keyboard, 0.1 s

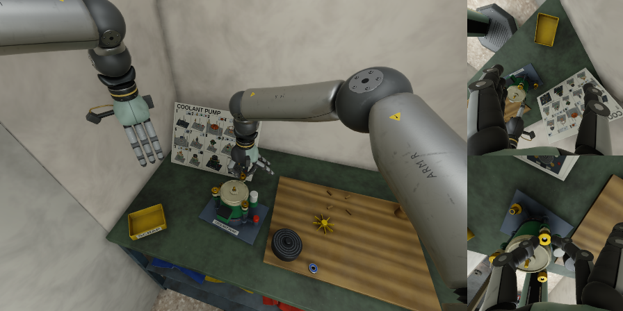R 36 591 491, -1 100 0, 99 1 16, 17, tips 0 -18 145, 23 103 129, 0 17 147, -23 102 129. L -255 394 444, 0 100 -1, -51 0 86, 126, tips 0 76 145, 23 -74 147, 0 -74 147, -23 -74 147. Base. Head -1 45. Camera 1620, 0 71 70, 100 0 0

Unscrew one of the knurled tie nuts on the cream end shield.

R> a1 q11 x15
